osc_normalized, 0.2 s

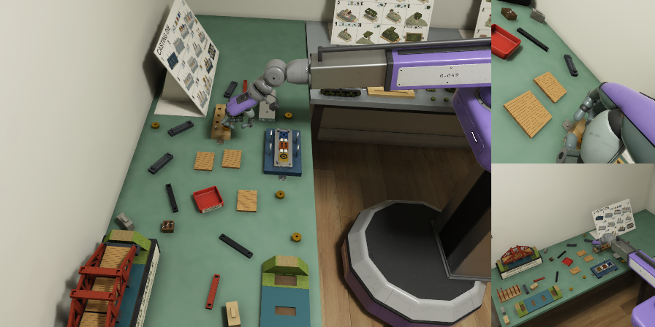R 809 -22 82, 1 -1 -100, 98 19 0, 7, tips 17 30 104, 18 66 105, 6 36 86, -9 32 78, -18 32 70. Base. Camera 746 916 975, 2 -66 -75, -100 -6 2

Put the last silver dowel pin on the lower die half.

[0.244, -0.167, -0.057, 0.006, 0.017, 0.366, 0.86, 0.000, 0.000, 0.000, 0.000, 0.000, 0.000, 0.000, 0.000, 0.000, 0.000, 0.000, 0.000, 0.000, 0.000, 0.000, 0.000, 0.000, 0.000]
